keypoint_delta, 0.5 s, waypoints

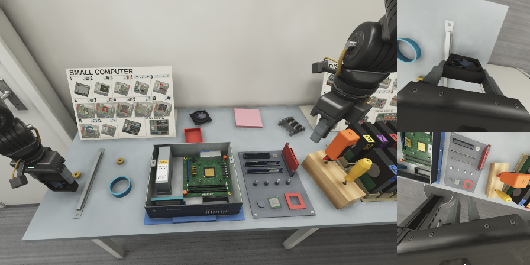R 291 345 315, 0 100 0, 85 0 52, 17. L -457 561 319, 0 100 1, -100 0 1, 79. Base. Head -3 47. Camera 651, 0 73 68, 100 0 0

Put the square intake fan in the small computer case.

R501500500 L677431484511500497491499501 B500500500 E501500
